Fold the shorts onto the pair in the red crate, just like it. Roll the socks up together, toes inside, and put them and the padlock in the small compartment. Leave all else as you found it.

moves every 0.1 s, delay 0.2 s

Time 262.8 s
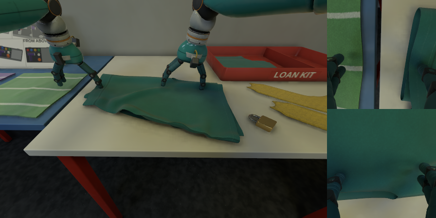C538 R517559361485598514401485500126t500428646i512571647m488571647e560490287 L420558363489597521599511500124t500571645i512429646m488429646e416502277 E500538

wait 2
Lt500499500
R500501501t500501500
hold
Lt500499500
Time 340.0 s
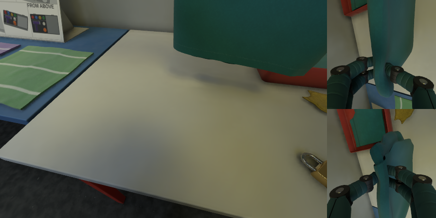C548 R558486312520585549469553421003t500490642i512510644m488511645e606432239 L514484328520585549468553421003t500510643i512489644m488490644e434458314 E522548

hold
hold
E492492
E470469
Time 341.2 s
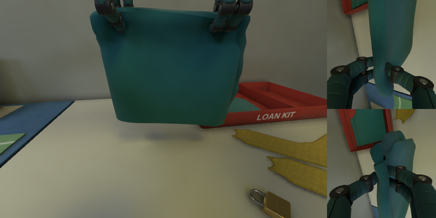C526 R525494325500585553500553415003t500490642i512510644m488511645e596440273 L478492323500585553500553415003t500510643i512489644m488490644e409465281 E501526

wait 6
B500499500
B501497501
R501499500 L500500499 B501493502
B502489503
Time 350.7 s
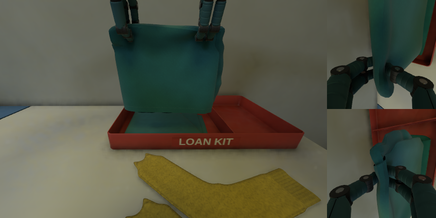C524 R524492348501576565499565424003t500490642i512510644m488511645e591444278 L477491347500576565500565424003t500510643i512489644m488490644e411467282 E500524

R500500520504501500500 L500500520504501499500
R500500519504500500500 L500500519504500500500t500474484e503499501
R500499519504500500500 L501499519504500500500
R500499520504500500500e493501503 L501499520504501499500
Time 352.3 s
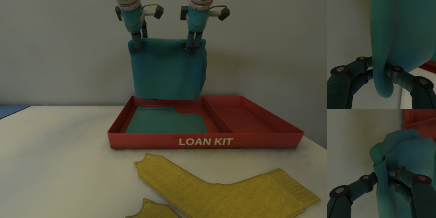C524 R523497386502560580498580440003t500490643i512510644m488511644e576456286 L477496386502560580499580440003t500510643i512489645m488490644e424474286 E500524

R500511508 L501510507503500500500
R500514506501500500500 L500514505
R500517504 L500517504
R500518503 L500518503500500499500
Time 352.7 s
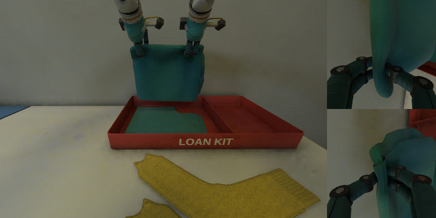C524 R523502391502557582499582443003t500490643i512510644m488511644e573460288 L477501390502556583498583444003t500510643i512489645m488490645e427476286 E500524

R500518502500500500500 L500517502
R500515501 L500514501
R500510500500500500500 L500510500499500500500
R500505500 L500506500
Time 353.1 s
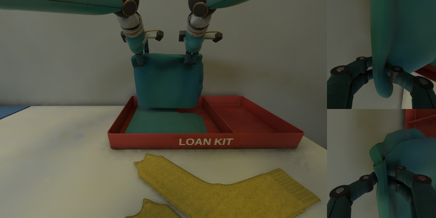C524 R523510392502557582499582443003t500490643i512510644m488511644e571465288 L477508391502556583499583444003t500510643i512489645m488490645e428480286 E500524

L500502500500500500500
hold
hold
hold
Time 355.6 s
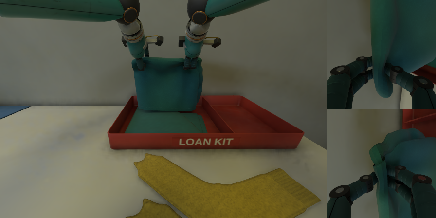C524 R523513392502557582499582443003t500490643i512510644m488511644e571467288 L477511392502557582499582443003t500510643i512489645m488490645e429482286 E500524

R500508502498500500500 L500508502498500500500
R500510501497500500500 L500508501497500500500
R500508498497500500500 L500508497497500500500
R500507494497500500500 L500507493497500500500
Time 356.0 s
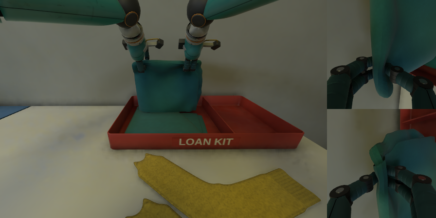C524 R523516393502559581499581441003t500490643i512510644m488511644e570468289 L476514392502559581499581441003t500510643i512489645m488490645e430483286 E500524

R500505489497500500500 L499505489497500500500
R500505485497500500500 L500504485497500500500
R500504483497500500500e512493498 L499504483497500500500
R500505482497500500500e511493498 L499505482496500500500
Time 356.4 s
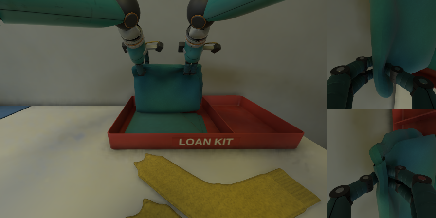C524 R523519389502563578499578437003t500490643i512510644m488511644e570469289 L477517389502563578499578437003t500510643i512489645m488490645e429484286 E500524

R500505483497500500500 L500505483496500500500
R500505485497500500500 L500505485497500500500e493498498
R500508487496500500500 L500508487496500500500e494499499
R500508488495500501500 L499508488496500500500
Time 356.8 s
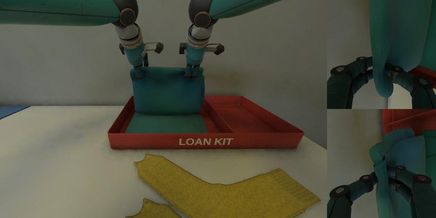C524 R523521382502566575499575434003t500490643i512510644m488511644e575466288 L477519381502566575498575434003t500510643i512489645m488490645e424485285 E500524

R500510489495500500500 L499510488495500500500
R500508489496500500500 L500508489496500500500
R500510489496500500500 L500509489496500500500
R500511489496500500500 L500511489495500501500
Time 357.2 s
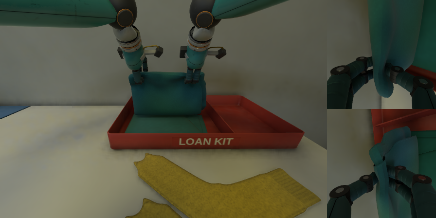C524 R523525376502571570499570429003t500490643i512510644m488511644e577466287 L477523376502571571498571429003t500510643i512489645m488490645e422485284 E500524

R500511489496500500500 L500510489495500500500
R500511490496500500500 L500511489496500500500
R500511490495500500500 L499511489496500500500
R500510490495500500500 L500510490495500500500
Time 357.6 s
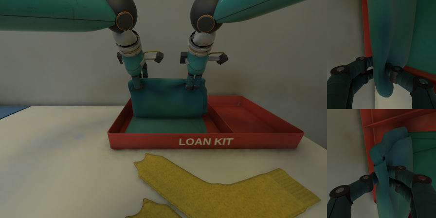C524 R523530371502575566498566425003t500490643i512510644m488511644e579467287 L477528371502575566498566425003t500510643i512489645m488490645e421486284 E500524

R500510490495500500500 L500510490495500500500
R501511490495500500500 L500510490495500501500
R500511489494500501500i500479490 L499511490494500501500
R500510490494500501500 L500510490494500500500
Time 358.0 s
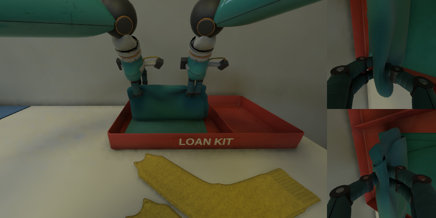C524 R523535367502580560498560420003t500490643i512510644m488511645e580469287 L477533366502580560498560420003t500510643i512489645m488490645e420488283 E500524

R500511491494500500500m500478489 L500510490494500500500
R500511490494500500500 L500511490494500500500i500521490
R500511490494500500500 L499511490494500500500
R500511490494500500500 L500511490494500500500
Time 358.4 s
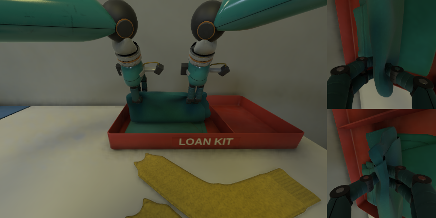C524 R523540362501585553498553415003t500491643i512510645m488511645e580470287 L477538362501585553498553415003t500510643i512489644m488490644e420490283 E500524

R500511491494500500500 L500511490494500500500
R500511491494500500500 L500511491494500501500
R500511491494500500500 L500511491493500501500
R500511491493499500500 L500511490493500500500
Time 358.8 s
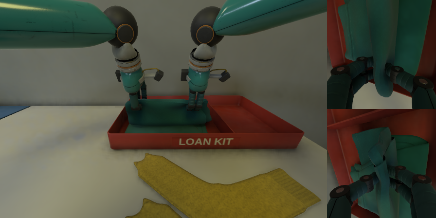C524 R524545358501589545498545411003t500491642i512510645m488511645e580472287 L477543357501589545498545411003t500510643i512489644m488490644e420491283 E500524

R500511491492500501500 L499511490492500500500
R500511491492500501500 L499511491491500501500i500521490
R501511492492500500500 L500509492492500500500t500473484e506499502
R501510493493500500500 L501508493493500500500e504499501
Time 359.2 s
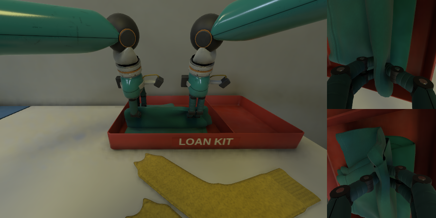C524 R524550354500594535498535406003t500491642i512511645m488511645e579475287 L477548353501594535498535406003t500510643i512489644m488490644e421493283 E500524

R500507494495500500500 L500507495495500500500e504500501
R499505495496500500500 L500506496496500500500t500473483
R500502498
R500501500499500500500
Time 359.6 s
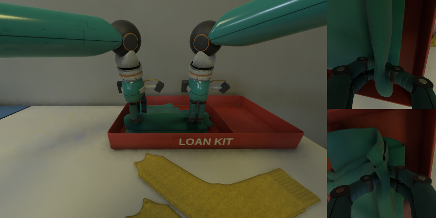C524 R524554350501597526498526403003t500491642i512511645m488512645e578477287 L477552350501597526498526403003t500510643i512489644m488490644e424493283 E500524

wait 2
R500500500
hold
L500500499
L499499499
hold
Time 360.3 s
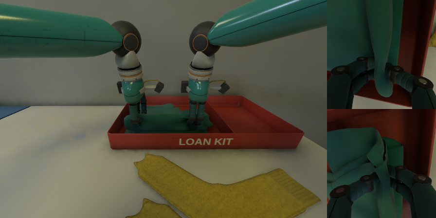C524 R524554350501597525498525403003t500491642i512511645m488512645e577478287 L477552350501597525498525403003t500510643i512489644m488491644e424493283 E500524

hold
L500500500
hold
E500504
E500513
E500519
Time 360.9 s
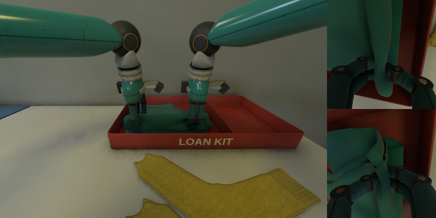C524 R524554350501597525498525403003t500491642i512511645m488512645e577478287 L477552349501597525498525403003t500510643i512489644m488491644e424493283 E500524

hold
hold
hold
hold
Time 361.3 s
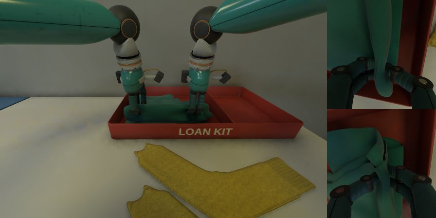C528 R524553350501597525498525403003t500491642i512511645m488512645e577476288 L477551350501597525498525403003t500510643i512489644m488491644e424492283 E500528

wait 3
R500502499 L500502499
R500505498 L500504498
R501506498i500478489 L500506497
R500505498 L500505497
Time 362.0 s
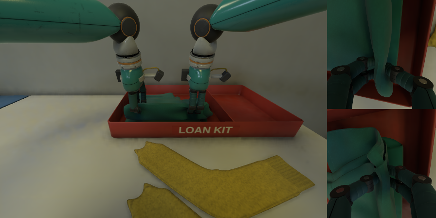C528 R524553350501597525498525403003t500491642i512511645m488512645e577476288 L477552349501597525498525403003t500510643i512489644m488491644e424492283 E500528

R500505498 L500505497
R500505498t500525485e500499500 L500505498
hold
R500501500
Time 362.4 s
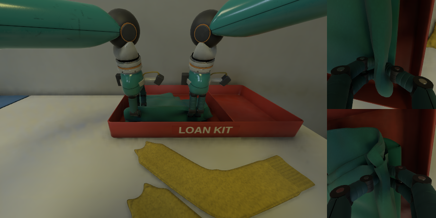C528 R524556349500597525498525403003t500491642i512511645m488512645e577477287 L477554348501597525498525403003t500510643i512489644m488491644e423493283 E500528

hold
hold
hold
R501500501t500522487i500480490m500479490 Lt500475485i500519491m500518491
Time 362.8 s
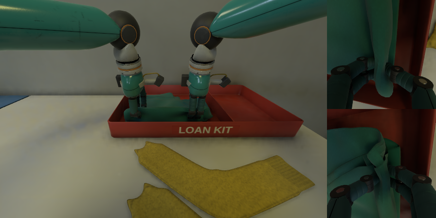C528 R524556349500597525498525403003t500491642i512511645m488512645e577477288 L477554348501597525498525403003t500510643i512489644m488491644e423494283 E500528

R501499502t500510495i500491496m500490496 L500500501t500488494i500509497m500508497
Rt500493502i500505500m500504500 L500499502t500505501i500495501m500494501
R500500502t500489503i500508501m500507501 L500499502t500509502i500492502m500491502
R500500502t500483503i500513501m500512501 L500499502t500515502i500487502m500486502
Ri500508501m500508501 Lt500511502i500492501m500492501
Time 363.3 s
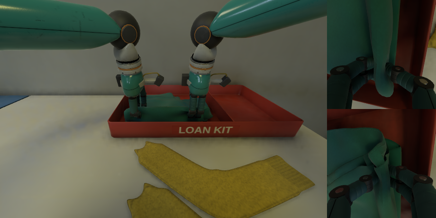C528 R524556349501597525498525403008t500488643i512513645m488514645e577477288 L477554349501597525498525403009t500513644i512487645m488487645e423494283 E500528

R499499502t500487502i500508501m500508501 L501500502t500509500i500492500m500492500
Rt500495500 L500500502t500503500i500496500m500496500
R500499502i500505500m500505500 L500499502t500504500i500495500m500495500
Rt500499500i500505500m500504500 L500499502t500503500i500496500m500495500
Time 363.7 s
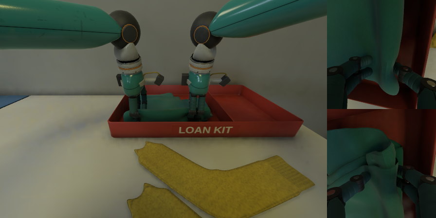C528 R524556350501597524498524403036t500471646i512524647m488524647e577477288 L477554349501597525498525403033t500527646i512476647m488476646e424494283 E500528

R500500502t500498500i500504500m500504500 Lt500504500i500495500m500495500
R500499502t500497500i500504500m500504500 L500499501t500503500i500496500m500496500
R500495499t500496500i500504500m500504500 L500495500t500504500i500495500m500496500
R500490497 L500490498t500504500m500496500
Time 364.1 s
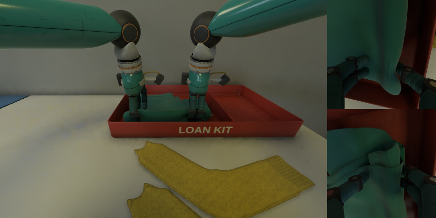C528 R524556351501597525498525403043t500470646i512529647m488529647e576477288 L477554350501597525498525403043t500531646i512471647m488471647e424493283 E500528

R500486496t500495500i500504500m500504500 L500486496t500505500i500495500m500495500
R500484494m500504500 L500484494
R500481494t500495500i500505500m500505500 L499481493t500504500i500495500m500495500
R500478493 L499479494t500504500
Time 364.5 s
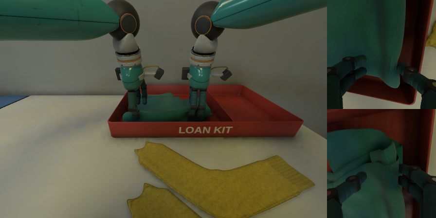C528 R524551350501597525498525403052t500465646i512533647m488534647e578475288 L477549349501597525498525403052t500536646i512466647m488466647e423492283 E500528

R500475493t500495500i500505500m500505500 L500476494t500505500i500495500m500495500
R500473493i500504500 L500472493
R500469493t500495500i500505500m500505500e506480497 L500469493499500501500t500504500i500495500m500495500
R500468494i500504500e504479497 L499468494t500504500m500496500
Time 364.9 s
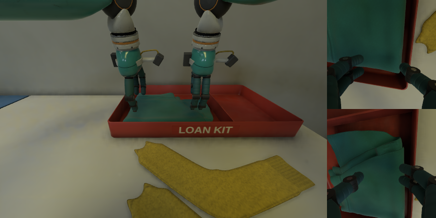C528 R524541347500597525498525403062t500460646i512538647m488539647e581469287 L477539346501597525498525403062t500540646i512461647m488461647e421488283 E500528

R500468495t500495500i500505500m500505500e504481497 L499468496t500505500i500495500m500495500
R500473496i500504500e503485498 L500473496
R500477497t500495500i500505500m500505500 L500477497t500505500i500495500m500495500
R500481498i500504500 L500481498
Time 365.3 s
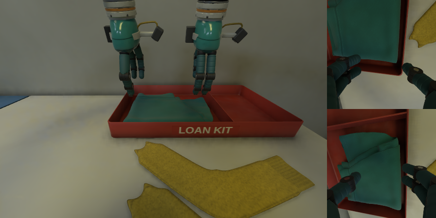C528 R524527344500597525498525403072t500455646i512543647m488543647e583461286 L477525343501597525498525403072t500545646i512456647m488456647e419481284 E500528

R499489499 L500490499
hold
R500501500
hold
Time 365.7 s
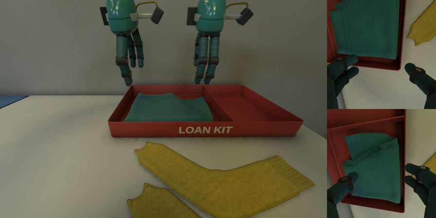C528 R524520343501597525498525403079t500451646i512548647m488547647e584457285 L477519343501597524498524403079t500549646i512453647m488452647e419477285 E500528

hold
hold
B496499500
B486495500
B472490500
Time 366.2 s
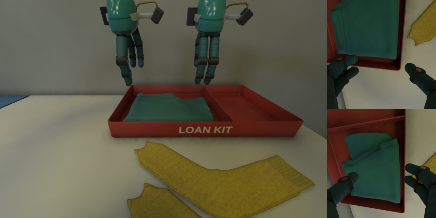C528 R524520343501597525498525403079t500451646i512548647m488547647e584457285 L477519343501597524498524403080t500549646i512452647m488452647e419477285 E500528

B459486500
B450482500
B448481500
B449482500
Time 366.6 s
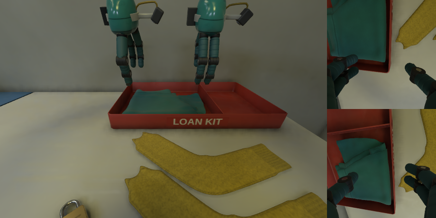C528 R524521343501597524498524403079t500451646i512548647m488547647e583457288 L477519343501597524498524403080t500549646i512452647m488452647e418477287 E500528

B455484500
B466488501
B480493501
L498502504500500500500
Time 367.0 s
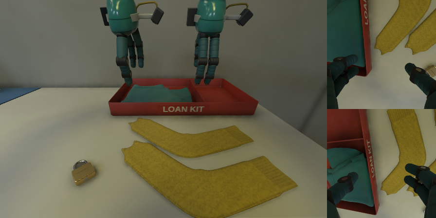C528 R524520343500597525498525403079t500451646i512548647m488547647e583457288 L477519343501597525498525403080t500549646i512452647m488452647e418477287 E500528

hold
hold
hold
hold
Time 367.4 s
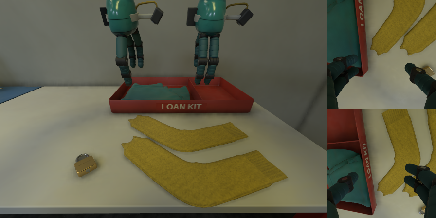C528 R524521343501597524498524403079t500451646i512548647m488547647e584457284 L477519343501597525498525403080t500549646i512452647m488452647e419477284 E500528

hold
hold
hold
hold
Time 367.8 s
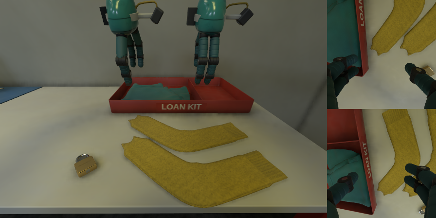C528 R524520343501597525498525403079t500451646i512548647m488547647e584457285 L477519343500597525498525403080t500549646i512452647m488452647e419477285 E500528

hold
E498505
E488522
E475544
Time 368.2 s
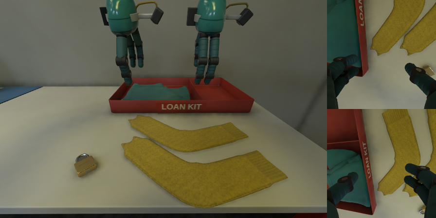C528 R524520343501597525498525403079t500451646i512548647m488547647e584457285 L477519343500597525498525403080t500549646i512452647m488452647e419477285 E500528

E467556
E472548
hold
hold
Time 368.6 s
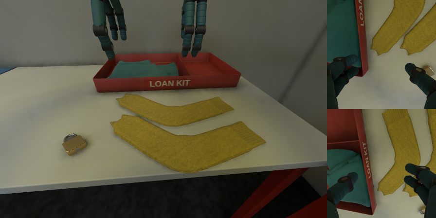C538 R512517346498597524507525403079t500451646i512548647m488547647e578453294 L466515341498597525507525403080t500549646i512452647m488452647e414473277 E494538

hold
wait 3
Lt500499500
R503499497500503500500 L501500498500498500500
R507499494499506501500t500502500i500499500 L501499496499495499500t500498500i500501500m500501500
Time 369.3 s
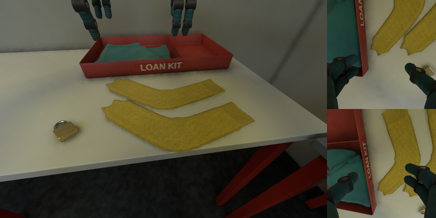C542 R508516347497597524511525404079t500451646i512548647m488547647e575452297 L462514340497597525511525404080t500549646i512452647m488452647e412472274 E492542

R511499491498509501500t500501500m500499500 L502500495498492499500t500499500
R513501488497511501500i500499500m500501500 L503502493498490499500t500501500i500501500
R515503486497513501500t500505500i500497500m500497500 L504504492497489499500t500496500i500504500m500504500
R516504484497515502500t500502500 L503505492497488498500t500498500i500503500m500503500
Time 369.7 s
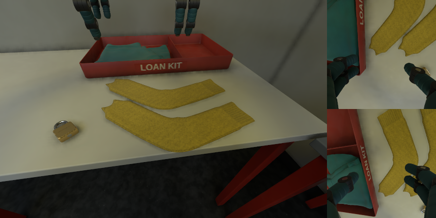C542 R511515344498597523503523403078t500452646i512547647m488547647e578451297 L462514338496597523518523404078t500548646i512453647m488453647e412472274 E492542

R516504484497515502500t500506500i500495500m500495500 L503507491497487498500t500494500i500505500m500505500
R515505485496515502500t500501500i500498500m500498500 L504508491497487498500t500499500i500501500m500502500
R515506486496516501500t500505500i500494500m500495500 L504509491497487498500t500497500i500504500m500504500
R515507487496516501500t500499500i500499500m500500499 L504509491497487498500t500499500i500501500m500501500
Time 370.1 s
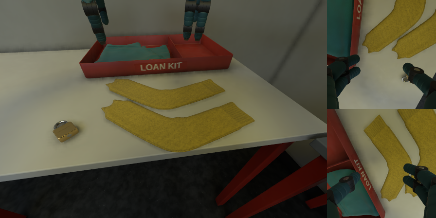C542 R518517338500598519481519404072t500455646i512544647m488544647e585451295 L464516334495598519536519409072t500545646i512456647m488456647e413474274 E492542

R514508487496515502500t500499500m500499500 L504510491497487498500
R514508487497515502500t500500499i500500499m500499500e513499495 L503511491497487498500i500501500m500501500
R513509487497515501500t500501500i500499500m500499500 L503511492496487499500t500499500
R513510487496516501500t500501500i500499500 L503512492496487499500t500499500
